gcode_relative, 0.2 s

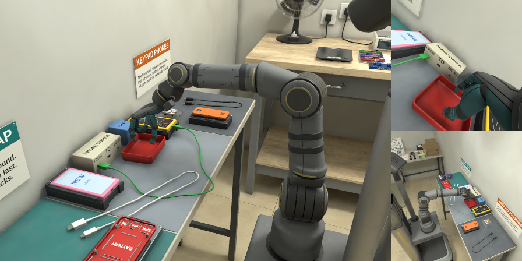R 506 -21 894, -2 17 -98, 100 9 0, 25, tips 13 13 105, 13 66 106, 6 36 62. Base. Camera 68 742 1377, 31 -83 -46, -94 -35 0

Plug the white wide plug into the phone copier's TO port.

G91 G1 X-4.1 Y0.0 Z-9.6 A0.0 B0.0 C0.0 S20.8
M100 (thumb) 0.1 1.2 -0.1
M100 (index) -0.4 -2.1 -0.1
